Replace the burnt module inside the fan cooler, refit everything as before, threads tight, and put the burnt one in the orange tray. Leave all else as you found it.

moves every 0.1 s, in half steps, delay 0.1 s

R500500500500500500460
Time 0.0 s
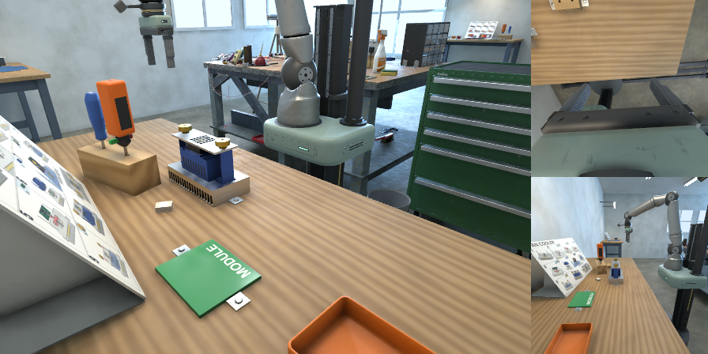C525 R422527502500600500432500573110e507444522

R507502482500518500460
R520506455500546500460
R531510427500570500462
R540512412500588500500
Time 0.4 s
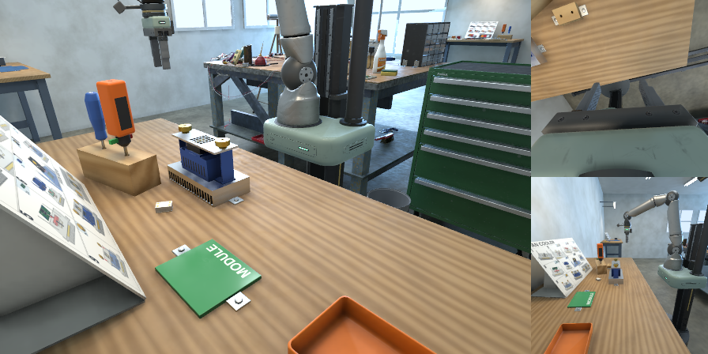C525 R425528495500600500451500587055e507444521

R542512402500598500500
R544512400500602500500
R544514402498602500500
R544514400498602500500
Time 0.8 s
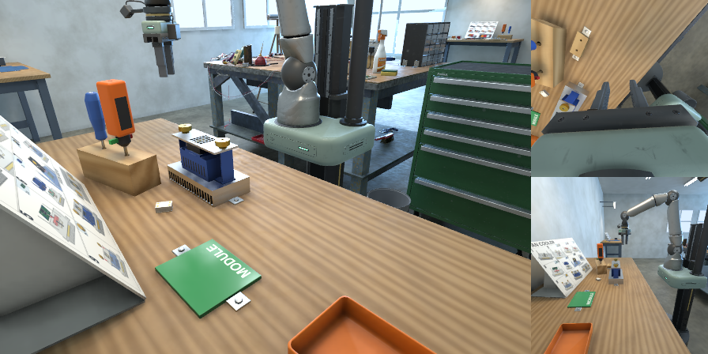C525 R434531473500600501523500597036e508444518

R542514400500602500500
R540512400500602500500
R542512402498602500500
R544512402498602500500
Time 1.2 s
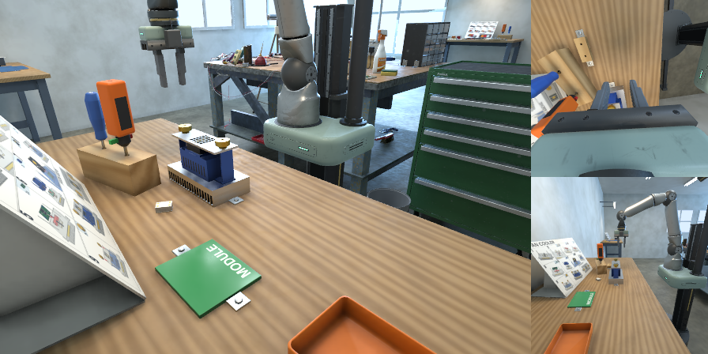C525 R444533451500600501585500553036e506445510

R542514404500598500500
R540514408500594500500
R533510425498578500500
R522506449498556500500
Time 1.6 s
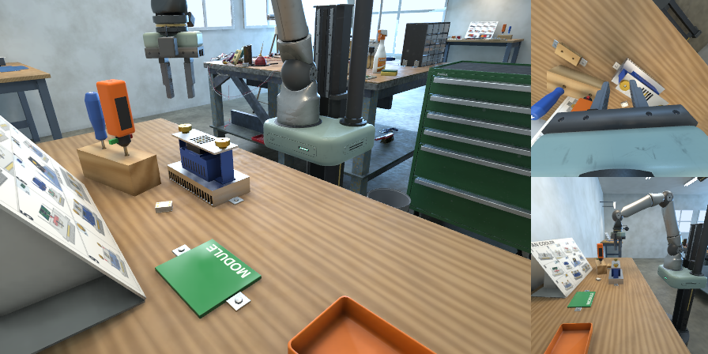C525 R453536430500600501599500483036e504448499

R511504470500534500500
R505502488
hold
hold
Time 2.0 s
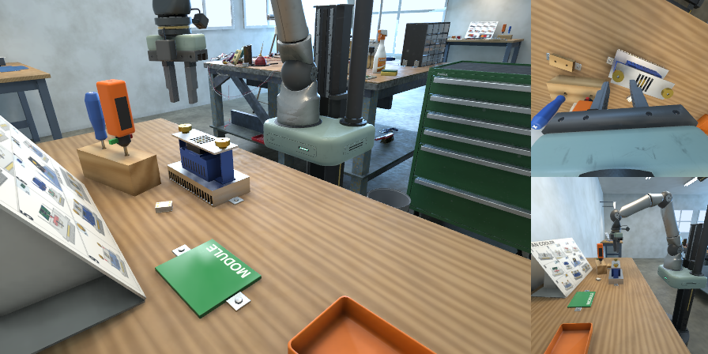C525 R455537424500600501593500463036e504450495

R500502500500502500500
R500508500500514500500
R498514500500524500500e511502488
R498518498500528500500e529504471
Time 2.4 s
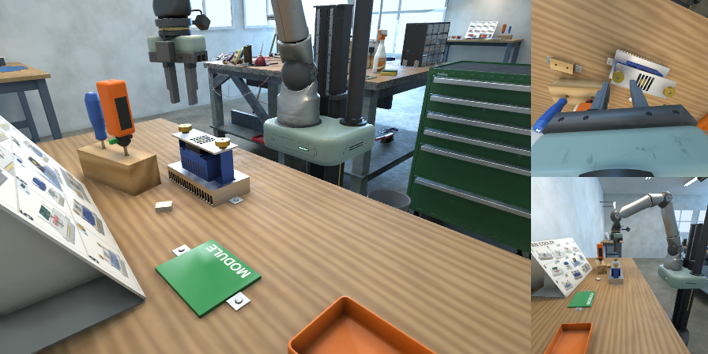C525 R455538425500600500590500456036e504450494

R498518498500528500500e546508458
R498522498500530500500e556514448
R498536498500536502500e563526435
R496548498500536502500e561536427
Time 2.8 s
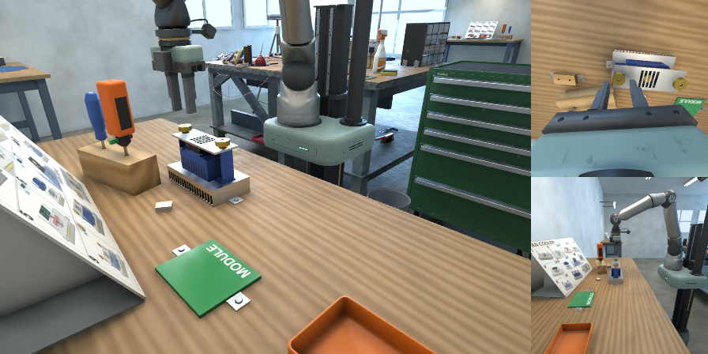C525 R455543424501600500577499437036e513452486

R496546500500522502500e543532442
R496538502e522522463
R498522502e509512482
Re502504494
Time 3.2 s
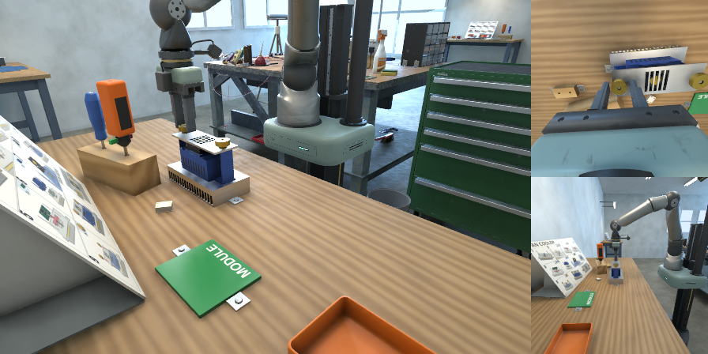C525 R454553424500600500568500427036e522459473

hold
hold
R500502500500500500464
hold
hold
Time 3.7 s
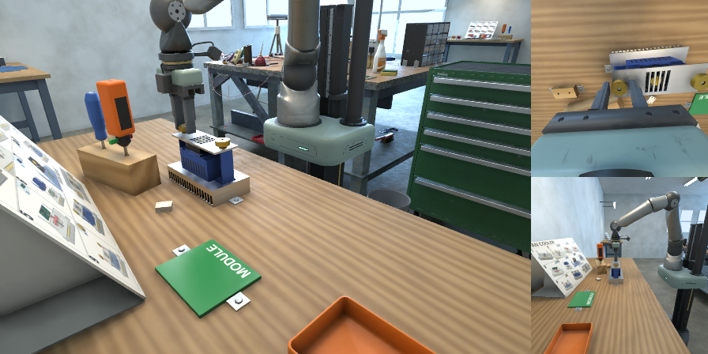C525 R454553424500600500568500427027e522459472

hold
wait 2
R500500500500450500500
R500500500500400500500
R500500500500384500500
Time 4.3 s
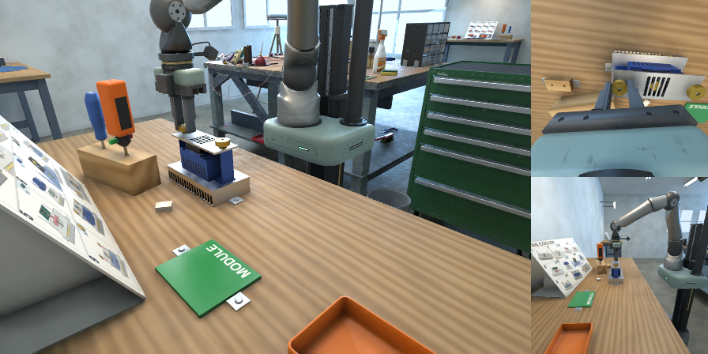C525 R454553424500600500585500447027e521458473

R500500500500384500500
R500500500500384500500
R500500500500384500500
R500500498500384500500
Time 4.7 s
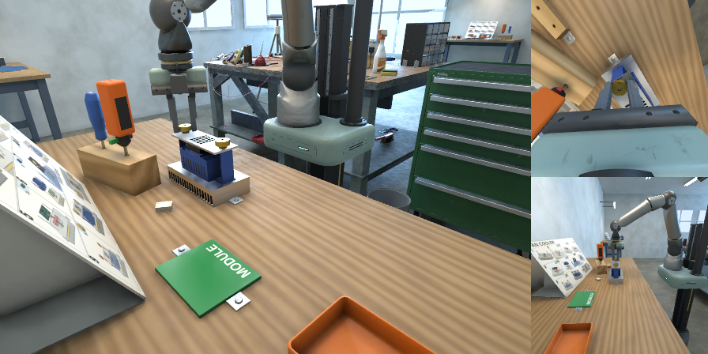C525 R454553424500600500594500533027e515456479

R500500498500384500500
R500500498500384500500
R500500498500384500500
R500500498500384500500
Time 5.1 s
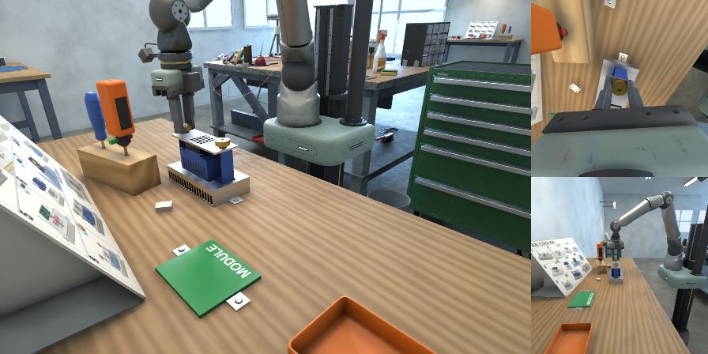C525 R454553424500600500533500594027e510454483

R500500498500384500500
R500500498500384500500
R500500498500384500500
R502500498500384500500
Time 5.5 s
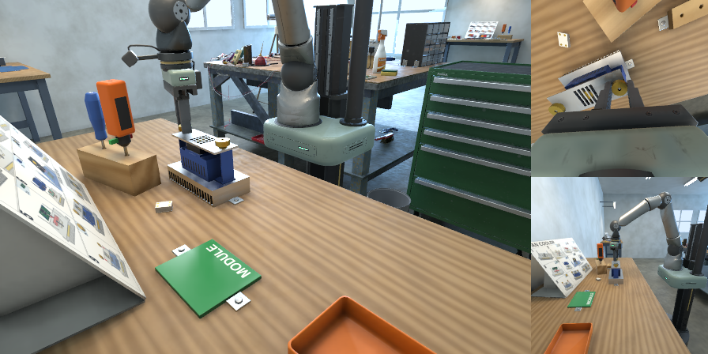C525 R454553424500600500447500585027e506453486

R502500498500384500500e490498508
R502500500500384502500
R502500500500384502500
R502500500500384500500
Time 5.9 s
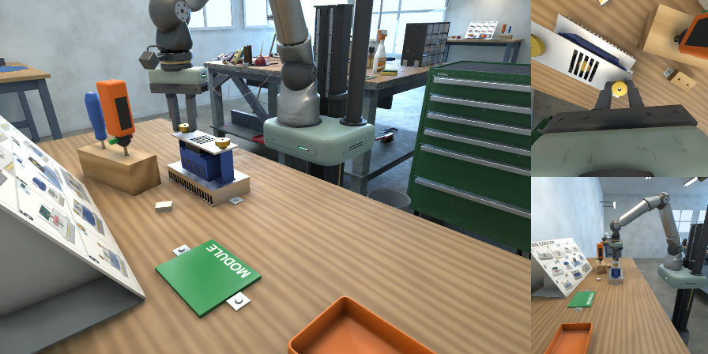C525 R454553424500600500401500512027e503453488

R502500500500382500500
R502500500500384502500
R502500500500384502500
R500500500500384500500
